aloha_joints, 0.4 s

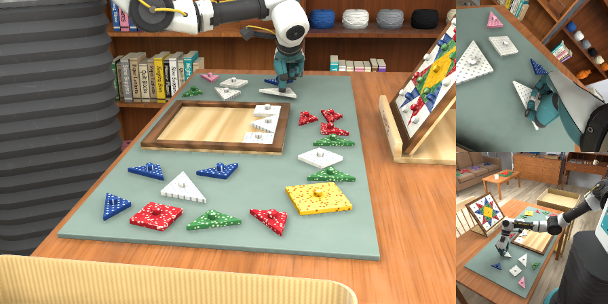R joints 37 11 60 44 -83 -72, 559 -234 18, 0 0 -100, 41 91 0, 3, tips 17 33 106, 18 58 108, 6 44 70, -10 40 62, -21 39 56. Torso joints 361. Base. Camera -15 -1432 414, 31 87 -39, 94 -34 -3
[0.637, 0.200, 1.045, 0.775, -1.451, -1.252, 0.03, 0.017, 0.033, 0.106, 0.018, 0.058, 0.108, 0.006, 0.044, 0.070, -0.010, 0.040, 0.062, -0.021, 0.039, 0.056, 0.361, 0.000, 0.000, 0.000]

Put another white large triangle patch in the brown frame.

[0.584, 0.253, 1.223, 0.829, -1.563, -1.196, 0.00, 0.017, 0.035, 0.105, 0.019, 0.054, 0.106, 0.006, 0.044, 0.066, -0.010, 0.041, 0.059, -0.021, 0.040, 0.053, 0.361, 0.000, 0.000, 0.000]
